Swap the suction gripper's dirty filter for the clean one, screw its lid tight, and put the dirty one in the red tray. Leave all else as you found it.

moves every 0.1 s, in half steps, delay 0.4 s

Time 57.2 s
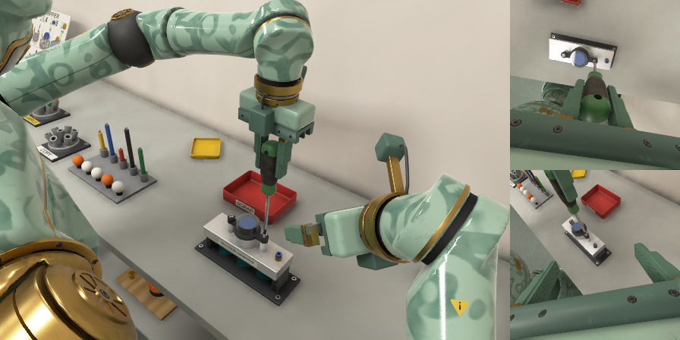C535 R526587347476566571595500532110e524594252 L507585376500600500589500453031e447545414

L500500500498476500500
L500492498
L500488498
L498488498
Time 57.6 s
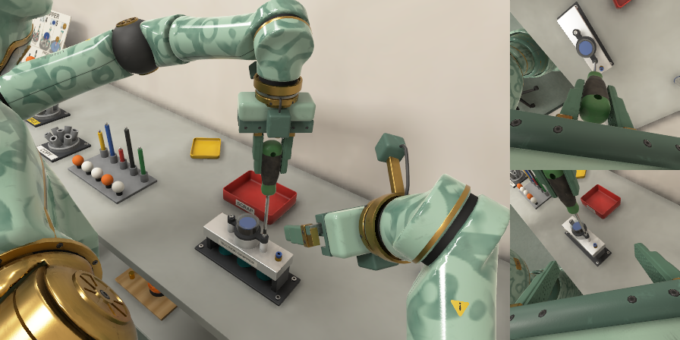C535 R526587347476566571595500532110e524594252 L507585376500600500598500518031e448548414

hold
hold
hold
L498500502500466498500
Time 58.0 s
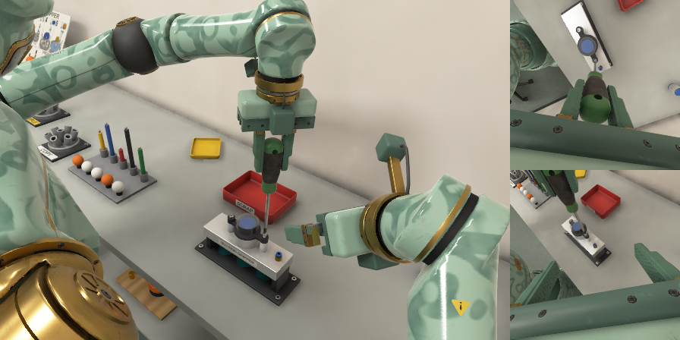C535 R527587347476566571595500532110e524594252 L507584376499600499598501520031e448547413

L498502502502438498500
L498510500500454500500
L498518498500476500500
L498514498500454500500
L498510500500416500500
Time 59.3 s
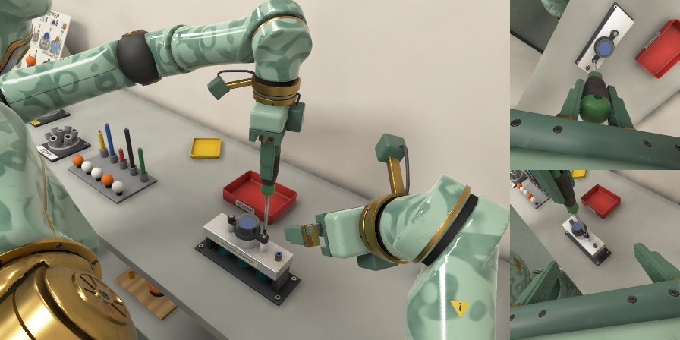C535 R526587347476566571595500532110e524594252 L507585375500600500505499600031e450555414

L498488500500544500500
L498496500500582500500
L498498502500600500500
L500498502500604500500
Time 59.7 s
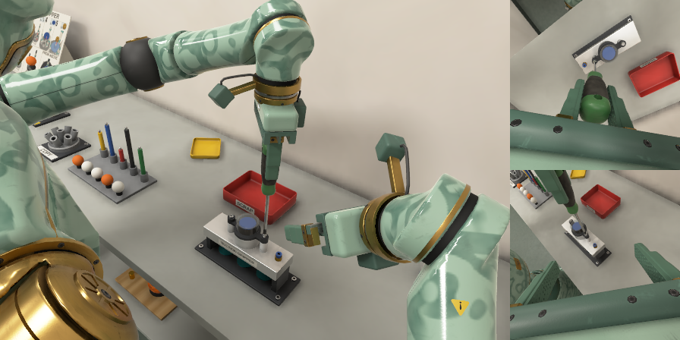C535 R527587347476566571595500532110e524594252 L507584376500600500489500599031e450555413

L500498500500606500500
L500498500500604500500
L500498502500604500500
L500498502500596500500
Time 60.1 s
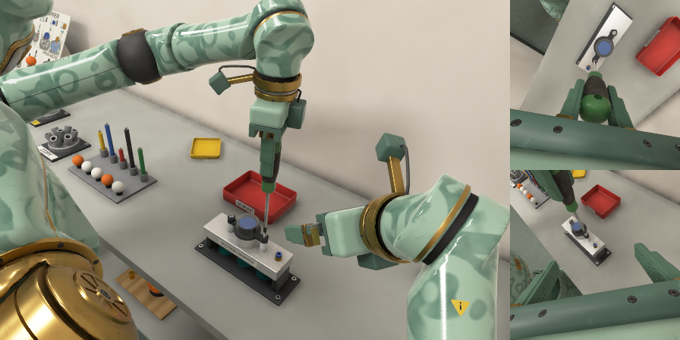C535 R527587347476566571595500532110e524594252 L507584376500600500546500589031e448550414

L500498500500560500500
L500498498500522500500
hold
L498498500
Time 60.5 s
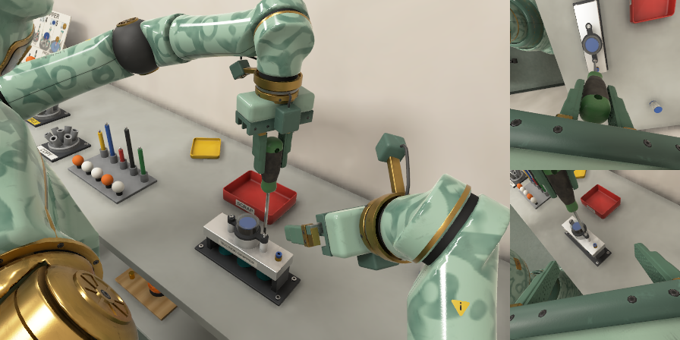C535 R527587347476566571595500532110e524594252 L507584376500600500597500523031e447547414

L498500500
L500510500
L500518500500492500500
L498512500500458500500e505524505
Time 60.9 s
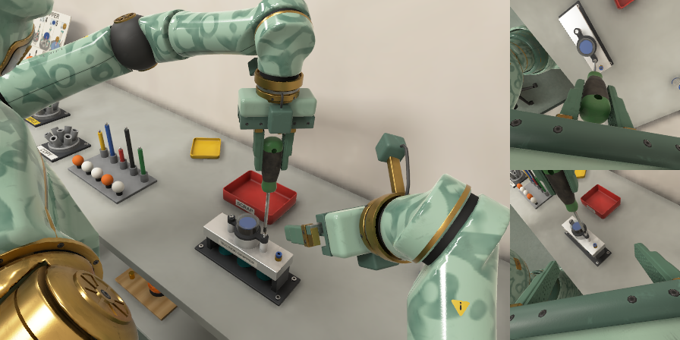C535 R527587347476566571595500532110e524594252 L507584376500600500599500513031e447546414

L498508500500420500500
L500508500500402500500
L500508498500396500500
L498508498500396498500
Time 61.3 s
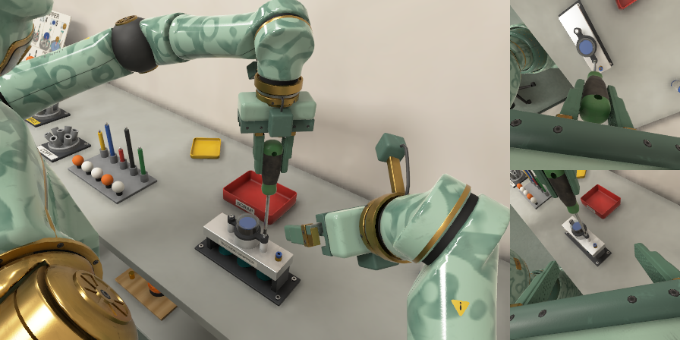C535 R526587347476566571595500532110e524594252 L507585376500600500594500534031e448548414

L498508498500398498500
L500508500498398500500
L502508500500404500500
L502504500500438500500
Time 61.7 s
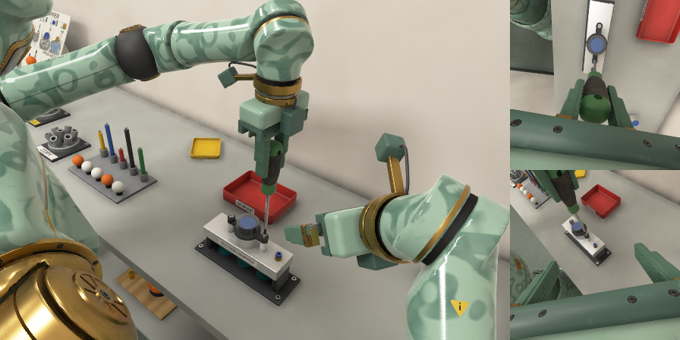C535 R526587347476566571595500532110e524594252 L507585376501600500545500589031e449552414

L500500500
L500492500
L500486500
hold
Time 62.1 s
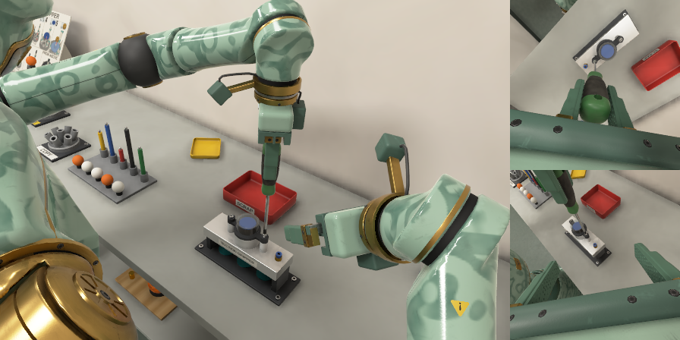C535 R527587347476566571595500532110e524594252 L507585376500600500491500600031e450554414

hold
hold
L496490503500514500500
L491480506500530500500
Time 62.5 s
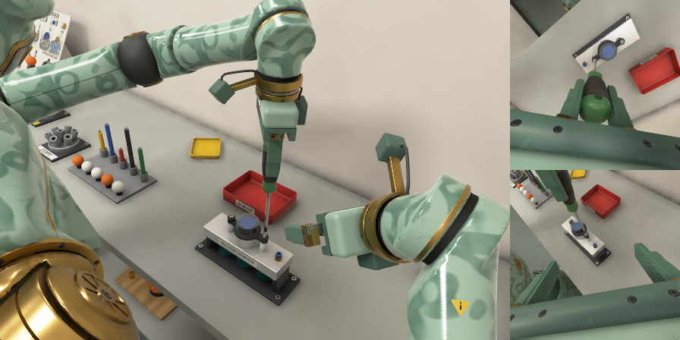C535 R527587347476566571595500532110e524594252 L507583376500600500491500600031e449553413

L480478514500538500500
L467480522500540500500
L453486535500538500500
L443494543500538500500e462504562
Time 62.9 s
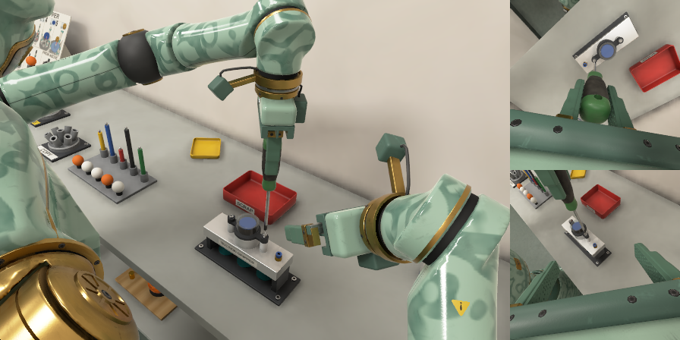C535 R527587347476566571595500532110e524594252 L506581377500600500506500600031e449551414

L444502540500538502500
L453506535500538502500
L469508522500538502500
L482510511500542502500
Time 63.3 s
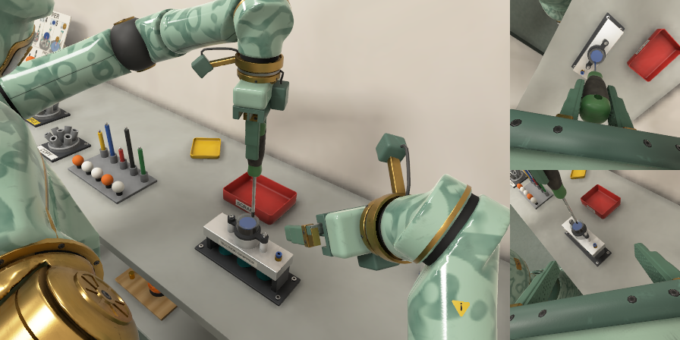C535 R527587347476566571595500532110e524594252 L497579383501600500531500595031e442550424

L493506505500566502500
L498502502500592502500
L500500500500604500500
L500500500500606500500
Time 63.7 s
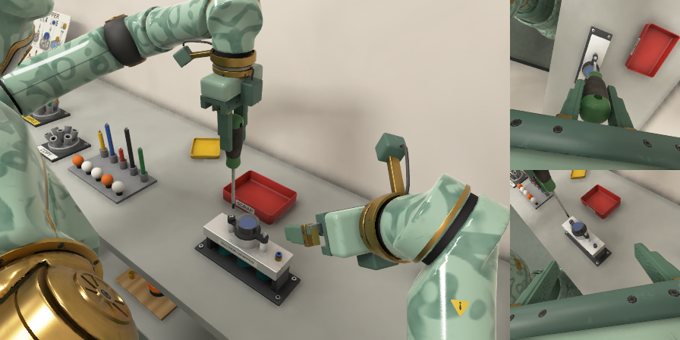C535 R527587347476566571595500532110e524594252 L491581389501600500558500582031e436550432

L500500500500606500500
L502500500500606500500e499488496
L502500498500606500500
L500502498500606500500
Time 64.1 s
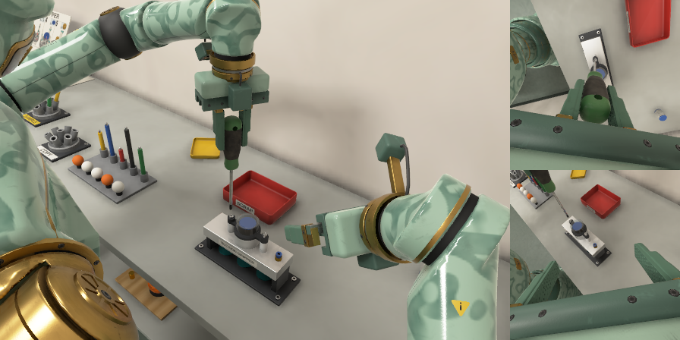C535 R527587347476566571595500532110e524594252 L491581389500600500598500522031e435546432

L498502498500606500500
L500500498500606500500
L500500498500604500500
L500500498500606500500
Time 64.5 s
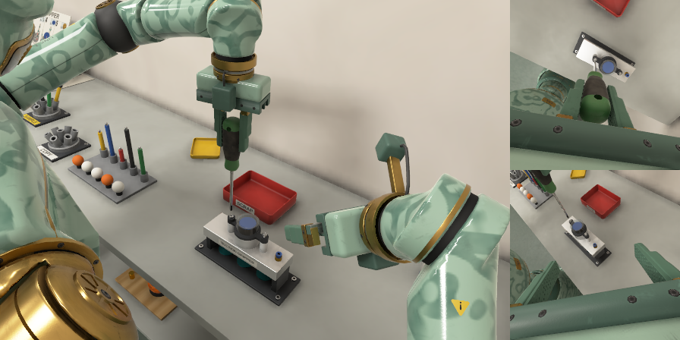C535 R527587347476566571595500532110e524594252 L491582389500600500578500437031e434543431

L498500498500606500500
L498500498500606500500
L498500498500608500500e498494498
L498500498500606500500
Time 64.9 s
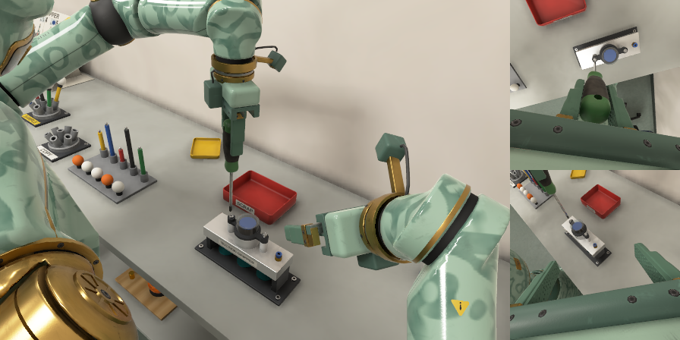C535 R527587347476566571595500532110e524594252 L491582388500600500519500402031e433540430

L498500498498606502500
L498500498500606502500
L498500498500606500500
L498500500500606500500
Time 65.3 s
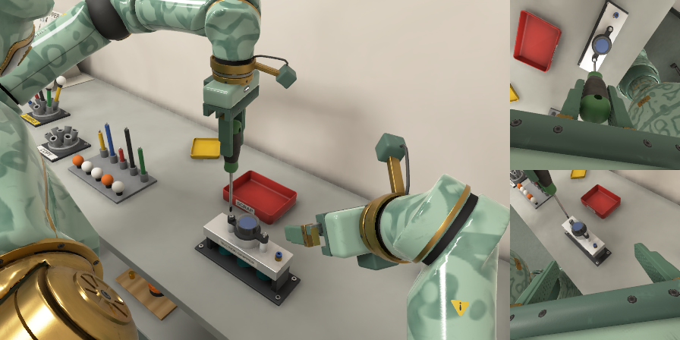C535 R527587347476566571595500532110e524594252 L491583388500600500443501418031e432538430

L498500500498606500500
L498500500498606500500
L496502501500608500500
L496502501500600500500
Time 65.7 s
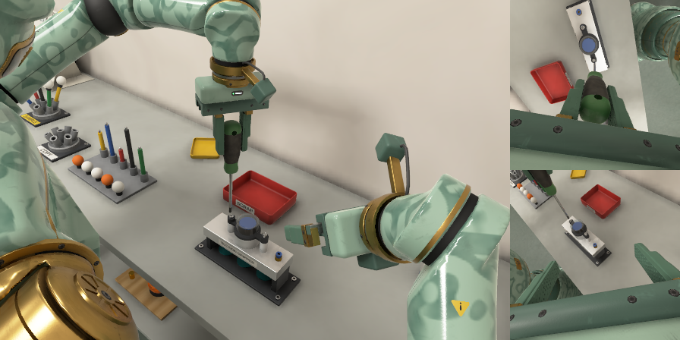C535 R527587347476566571595500532110e524594252 L491583388500600501400500493031e431535429

L498500500500560500500
L500498500500520500500
hold
hold
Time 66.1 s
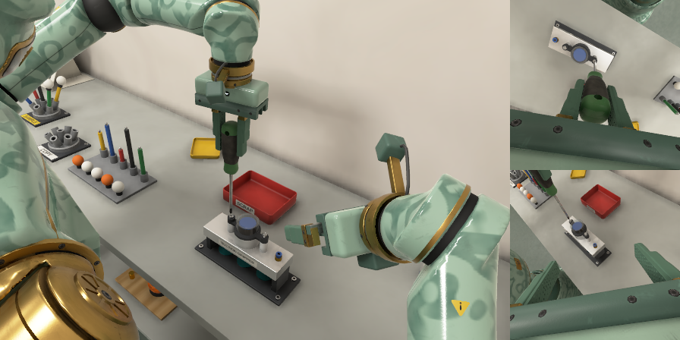C535 R527587347476566571595500532110e524594252 L490584388500600500418500558031e430534429

L500504502
L502508502
L502514502
L500516500500494500500
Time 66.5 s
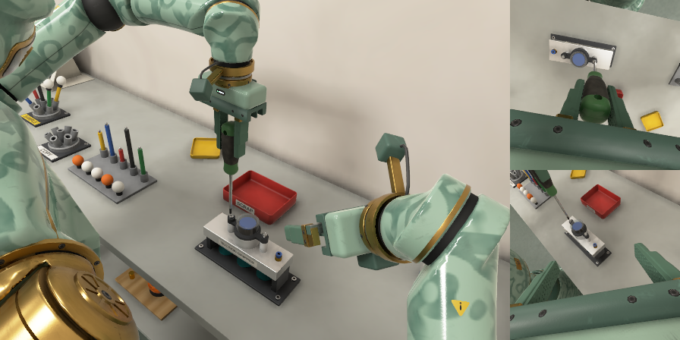C535 R527587347476566571595500532110e524594252 L490584388500600500424500565031e430534429

L498510498500454500500e505516507
L500508498500412500500
L502508500500392500500
L502508500500388500500
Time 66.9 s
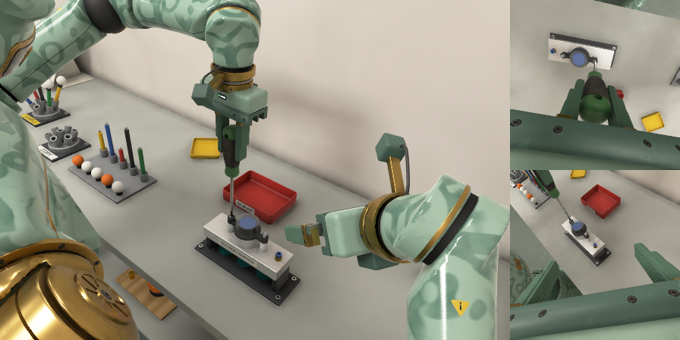C535 R527587347476566571595500532110e524594252 L491586389500600500423500564032e430535430

L502506500500386500500
L500506500500388500500
L500506502500388500500
L500506502500388500500
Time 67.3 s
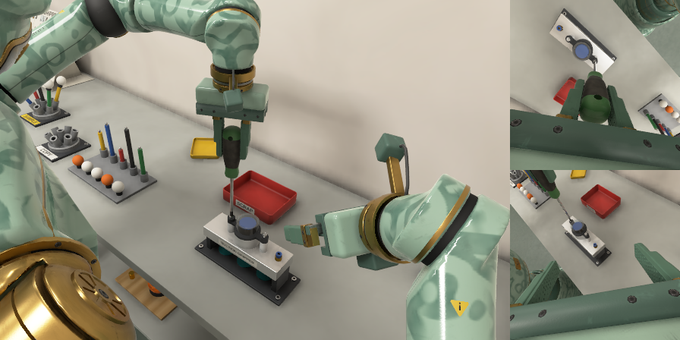C535 R526587347476566571595500532110e524594252 L491586388500600501400500496031e432537430

L500506502500388500500e507520505
L500506500500388500500
L500506502500386500500
L500506502500388498500
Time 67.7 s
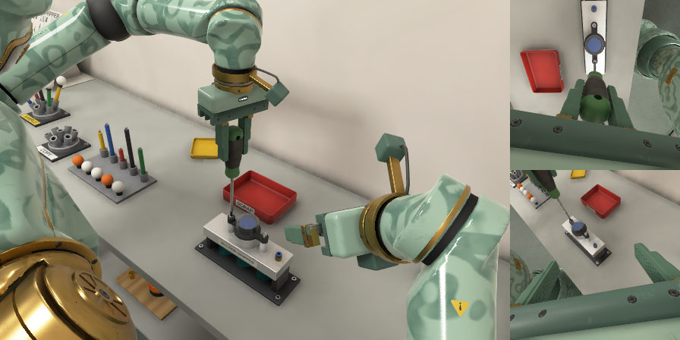C535 R526587347476566571595500532110e524594252 L491586388500600500444500417031e432539430

L500506502500388498500
L500506502500386500500e509528506
L500506502500386500500
L500506502500386500500
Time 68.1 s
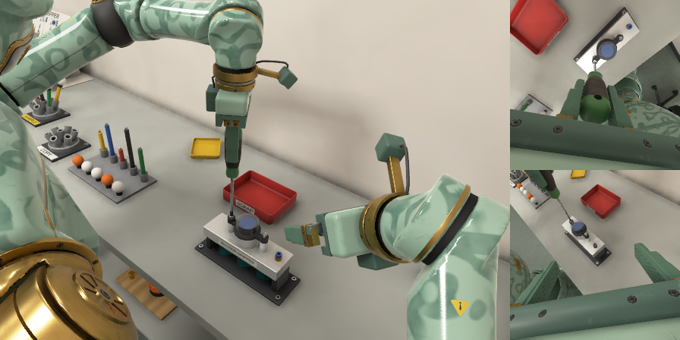C535 R526587347476566571595500532110e524594252 L491586389500600500514500401031e433542431

L498506502500386498500
L498506500500386498500
L500506500500388500500
L500506500500388500500
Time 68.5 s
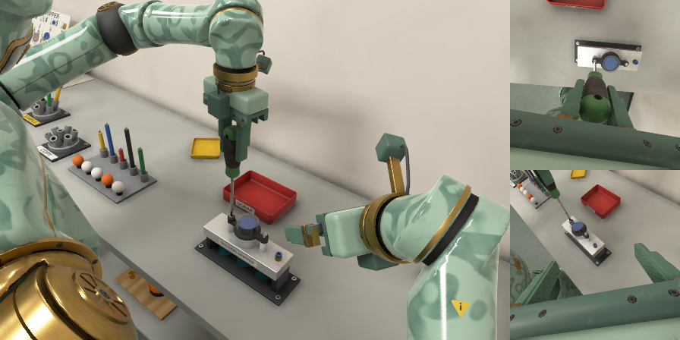C535 R526587347476566571595500532110e524594252 L491586389499600500583500444031e435546432

L500506500500388498500
L498506500500392498500e509532503
L500502500500420498500
L500498500500456498500
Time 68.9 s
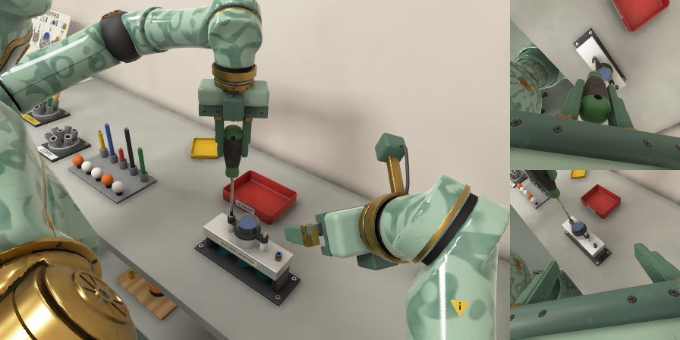C535 R527587347476566571595500532110e524594252 L491586389499600500597501524031e436550432

L500492500500492498500
L500486500500522498500
L500488500500560500500
L500494500500594500500
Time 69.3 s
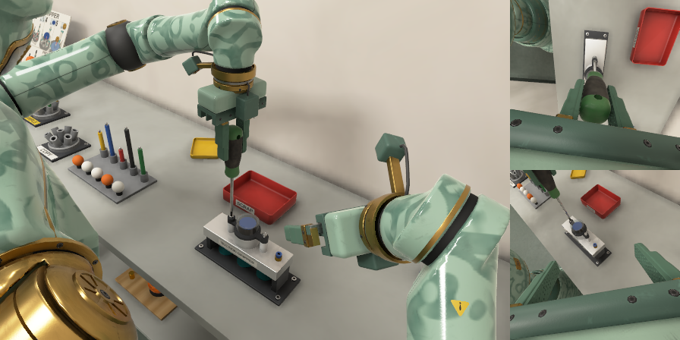C535 R527587347476566571595500532110e524594252 L491586389499600500567500574031e437554432

L502498502500608500500
L500498500500610500500
L500498500500610500500
L500498498500612500500e496488499
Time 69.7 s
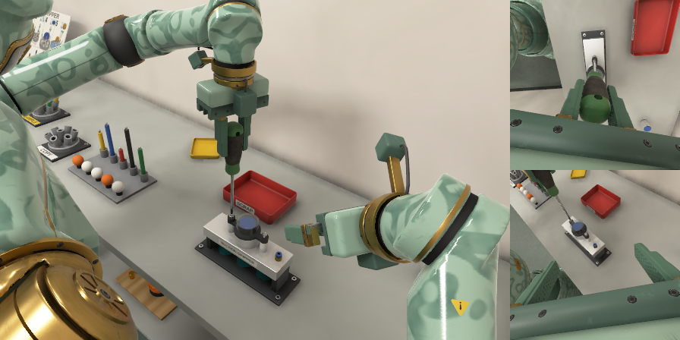C535 R527587347476566571595500532110e524594252 L491584389500600500592500540031e436550432

L500498498500612500500
L500498498500612500500
L500498498500610500500
L500498498500610500500
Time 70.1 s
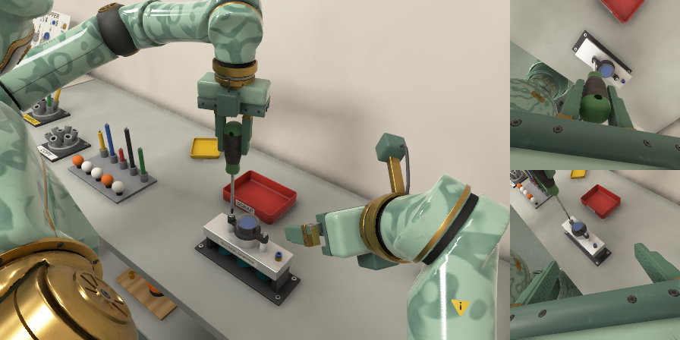C535 R527587347476566571595500532110e524594252 L491584389500600500591500459031e434546432

L500498498500610500500
L498498498498612500500
L498498498500612500500
L498498498500612500500
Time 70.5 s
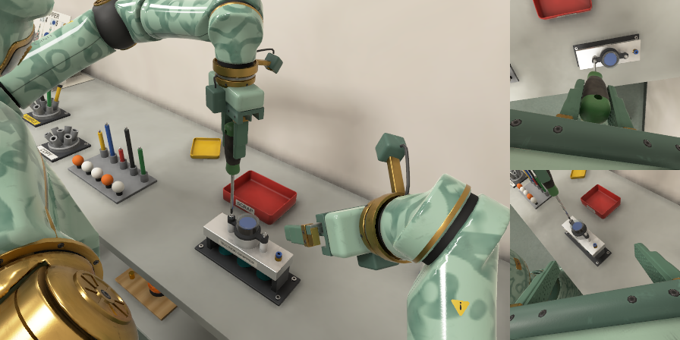C535 R527587347476566571595500532110e524594252 L492584389500600500531500405031e433542431

L498500498500610500500e498494498
L498500498500610500500
L498498500500612500500
L496498501500612502500
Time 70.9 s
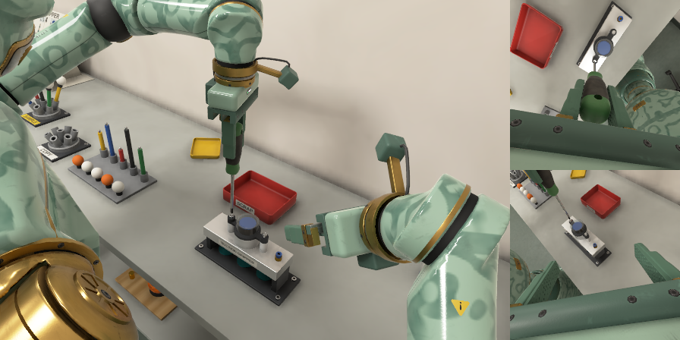C535 R527587347476566571595500532110e524594252 L491584388500600500441500419031e432538430

L496498499500610500500
L498498498500610500500
L498498500500612500500
L498498500500606502500
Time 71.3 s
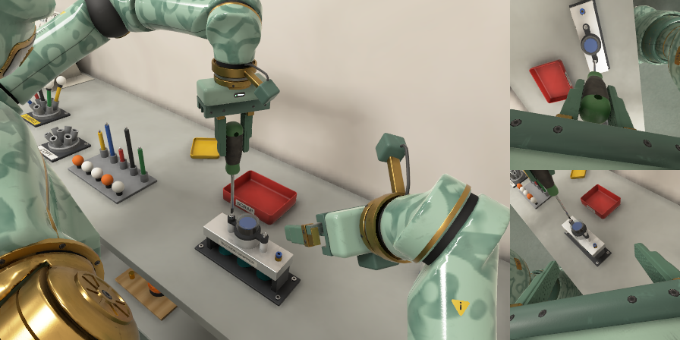C535 R527587347476566571595500532110e524594252 L491584389500600500402500479031e431536430

L498498500500564502500
L498500500500522500500
hold
hold
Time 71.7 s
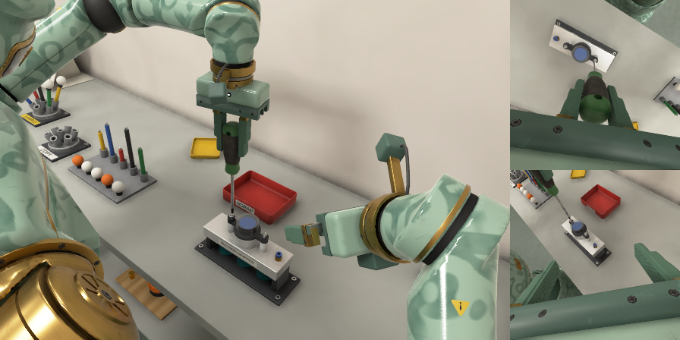C535 R527587347476566571595500532110e524594252 L491584389500600500422500562031e430534429

L498508498
L498518498500492500500
L500516498500454500500
L500506500500412500500e507516505
